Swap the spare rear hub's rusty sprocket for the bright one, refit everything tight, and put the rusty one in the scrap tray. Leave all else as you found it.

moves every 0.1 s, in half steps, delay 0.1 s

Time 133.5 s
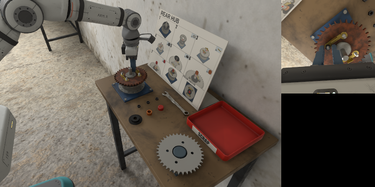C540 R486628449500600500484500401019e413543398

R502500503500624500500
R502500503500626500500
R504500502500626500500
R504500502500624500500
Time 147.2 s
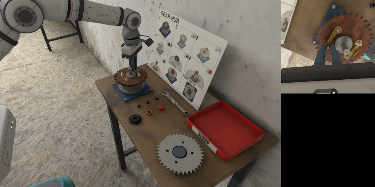C540 R486627449500600500449500414013e413543398

R498500497500398500500
R499500496500390500500
R499500496500390500500
R499500496500398500500
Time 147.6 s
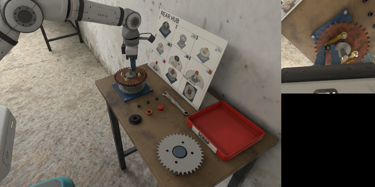C540 R486627448500600500516500401013e413542398

R500496497500434500500
R500492497500474500500
hold
hold
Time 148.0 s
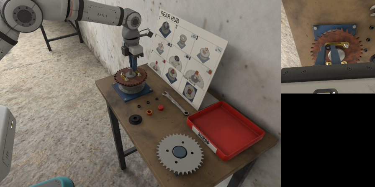C540 R486627448500600500553500415013e413542398

hold
R499480498
R500460493500494500500
R496444471500472500500
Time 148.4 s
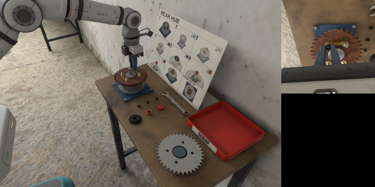C540 R486624448500600500553500415013e412540397

R494442445500446500500
R493454423500424500500
R493474413500410500500
R492496409500404500500
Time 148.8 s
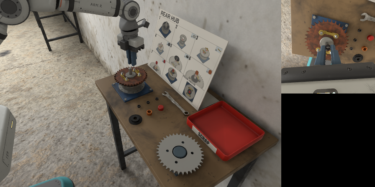C540 R485614438500600500578500438013e409533391

R491510407500402500500
R490526406500404500500
R492542409500410500500
R494562418500424500500
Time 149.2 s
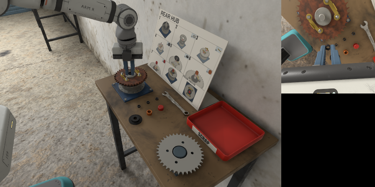C540 R484617416500600501599500511013e405524379

R494576428500440500500
R494586445499462498500
R497590462499480498500
R497582480498492501500
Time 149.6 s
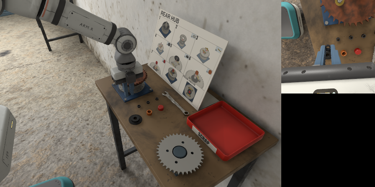C540 R482634402500600501589500546013e410526375

R500570490
R500550497
R498534501500500497510
R498516501500500497509
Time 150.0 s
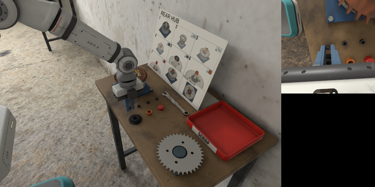C540 R483646400499600500588501548013e414531376

R499506498500500500500
hold
R500500500
hold
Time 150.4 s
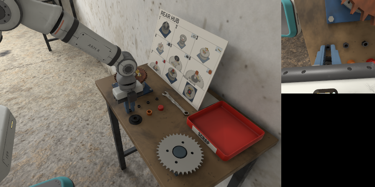C540 R482648400500600500588500548021e414532376

hold
hold
R500478500
R501454502
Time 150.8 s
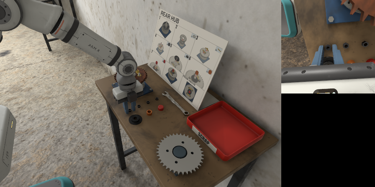C540 R482648401500600500588500548022e414532376

R502428509
R503412518500500500491
R508404534
R512408553
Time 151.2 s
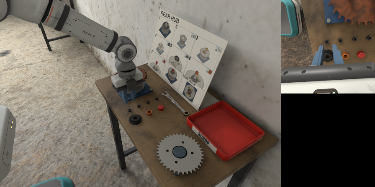C540 R483633403500600500588500548022e409526375

R516422575
R519440590
R522460601
R523478605
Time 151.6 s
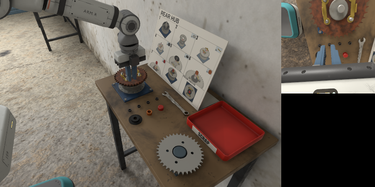C540 R486617419500600500588500548013e407526380

R523502605
R522522598
R516540573
R510550547
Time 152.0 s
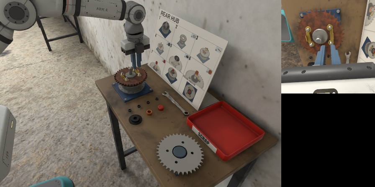C540 R491620442500600500588500548013e414541394

R505546521
R502534506
R500518500
hold
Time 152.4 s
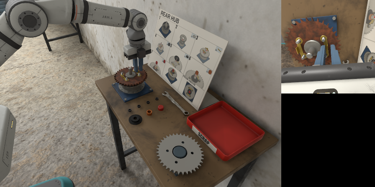C540 R492628444500600500588500548013e416545397

hold
R499500498500500500488
hold
hold
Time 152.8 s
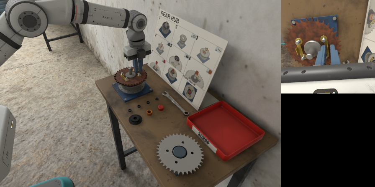C540 R492628444500600500588500548006e416545397

hold
hold
hold
R502478499
R504458492
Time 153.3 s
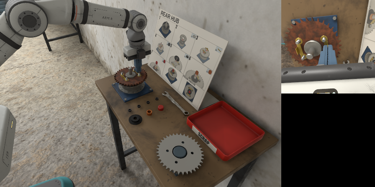C540 R492628444500600500588500548000e416545397

R513456460
R526470424
R532486399
R535494392
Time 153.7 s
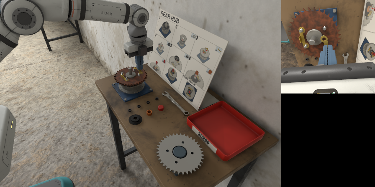C540 R495621437500600500588500548000e416541392

R536504391
R536510391
R535516392
R536522394
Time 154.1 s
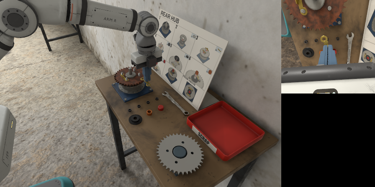C540 R503621411500600500588500548000e420539378

R536534397
R534544401
R529556411
R524568425
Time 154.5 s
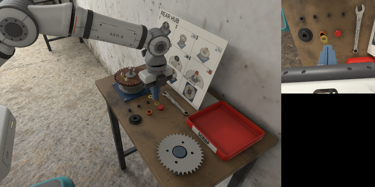C540 R511629390500600500588500548000e425543369

R518574450
R508570474
R503554490
R500538497500500500513
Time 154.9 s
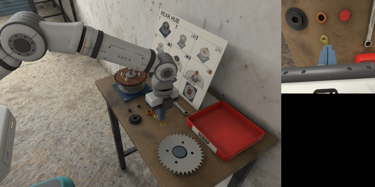C540 R514642381500600500588500548000e429548366

R499520498
hold
hold
hold
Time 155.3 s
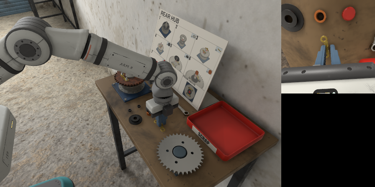C540 R514647380500600500588500548013e431550366

hold
R498480501
R498456504
R489430516
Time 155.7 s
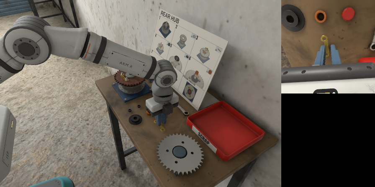C540 R514643381500600500588500548013e430548366

R477420529
R462422550
R451432568
R442448580
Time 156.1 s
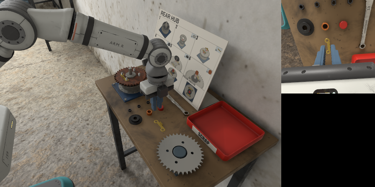C540 R507628390500600500588500548013e422538370

R439460585
R435472588
R435480590
R433486591
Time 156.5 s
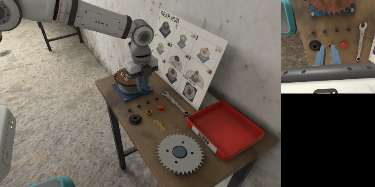C540 R495622406500600500588500548013e414531376

R435492590
R435500588500500500500
R439506585
R446516572
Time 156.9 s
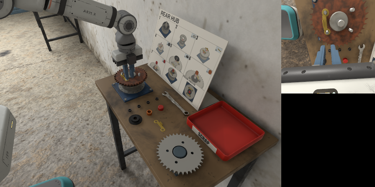C540 R481621425500600500588500548013e407527383

R460526554
R479530528
R493528510
R498518501
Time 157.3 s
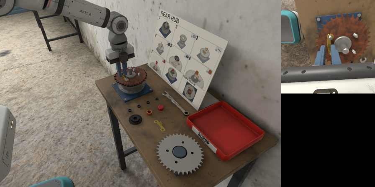C540 R474627435500600500588500548013e404528390

hold
hold
R502498499500500500487
hold
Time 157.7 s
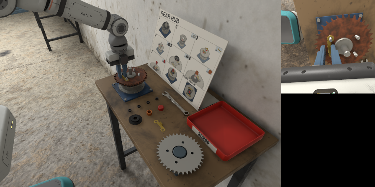C540 R474628435500600500588500548013e404528390

R500500500
hold
hold
hold
R500480497
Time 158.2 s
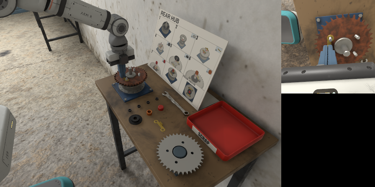C540 R474628435500600500588500548000e404528390

R503460490
R513456460
R526468424
R536484401
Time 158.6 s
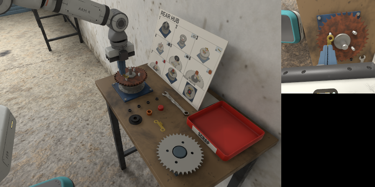C540 R475622432500600500588500548000e403526387

R539494394
R538506393
R536510391
R538516393
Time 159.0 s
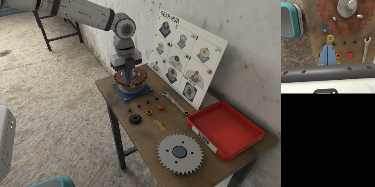C540 R484620407500600500588500548000e406524375

R537522395
R536534397
R534544401
R532558412
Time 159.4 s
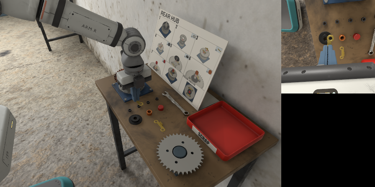C540 R491625388500600500588500548000e410525368

R527568425
R518572450
R508568474
R501554492
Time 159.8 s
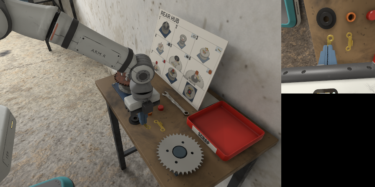C540 R497640372500600500588500548000e420533361

R500538497500500500513
R500520500
hold
hold
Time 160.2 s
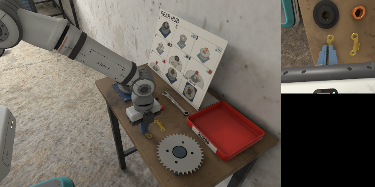C540 R497647371500600500588500548013e422536362

hold
hold
R500484500
R500468500501500494500
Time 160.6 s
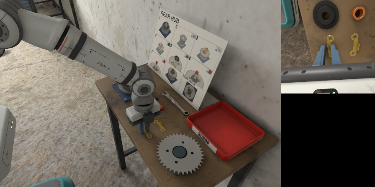C540 R497647372500600500588500548013e422536362

R500458510505504474500
R501460524511510454500
R494462542514510445500
R487468557514506445500
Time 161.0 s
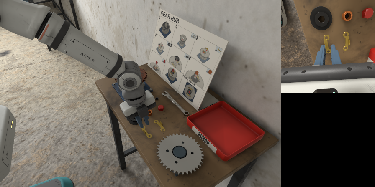C540 R497639375522598505587479544013e414527361

R478470568515504447500
R472470570518502447500
R466472572519500449500
R463472575520496450500
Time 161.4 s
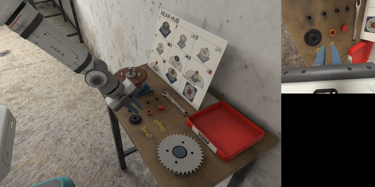C540 R491632390560578516570439536013e398515366

R461470581522494452500
R457470579522494452500
R454468576524492452500
R451466576526490454500
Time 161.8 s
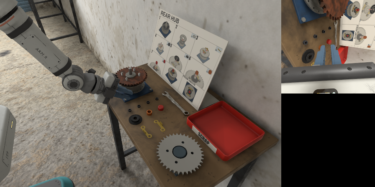C540 R482626407582550529543414527013e394515373

R450466577527488455500
R447466576530486456500
R449470570529488461500
R455476560525490467500
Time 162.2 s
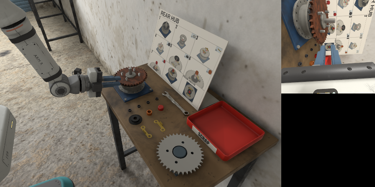C540 R472620420588521542517402512013e396518381

R464482546518492474500
R475488533514492482500
R487494517508496491500
hold
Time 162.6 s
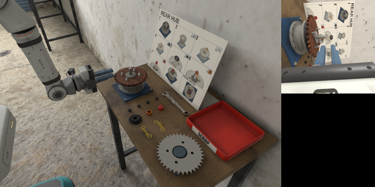C540 R464617429588501548501400500013e400525391

hold
hold
hold
R501518502
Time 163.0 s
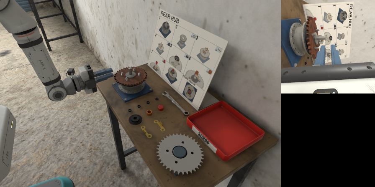C540 R464617429588500548500400500013e400525391

R500536503
R501548502
R500546500
R499538498
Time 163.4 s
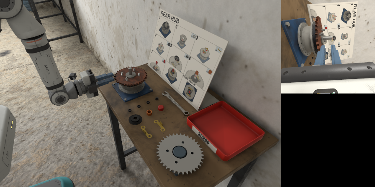C540 R465626430588500548501400500013e405533396

R500528500
R501518502
R504510502
R511502504
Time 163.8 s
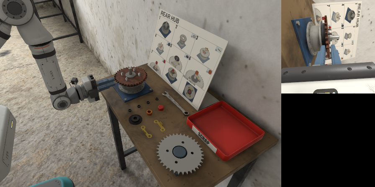C540 R465630430588500548500400500013e408537398

R516498508
R516494508
R513494508
R512496506
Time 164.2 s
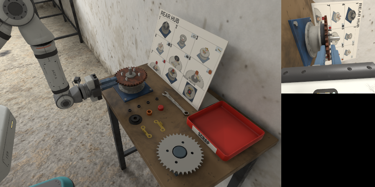C540 R468629431588500548500400500013e408537398

R512498506
R510500507
R509500506502500499487
R504502502
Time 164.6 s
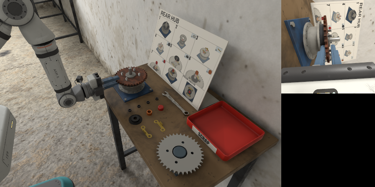C540 R470629433588500548500400500013e409537397

R500504500
hold
hold
hold
hold
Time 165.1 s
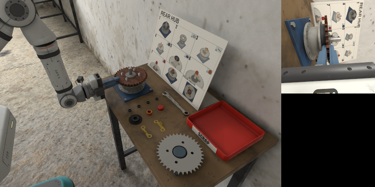C540 R470630433588500548500400499006e409538398

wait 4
R499492498
R499486498
R499480498
R498474501
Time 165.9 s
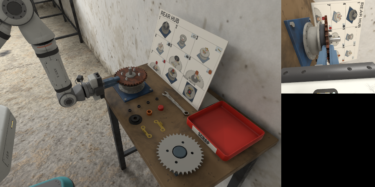C540 R470628433588502548502400500006e408536396

R500468500
R500462500
R500456500
R500456500502500493500
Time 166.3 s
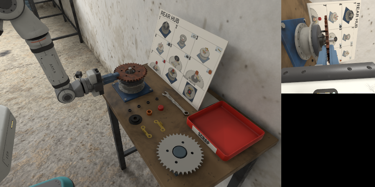C540 R470622433588502548502400500006e404530394

R500460500
R502466496
R517464485505498494500
R536462471507498492500
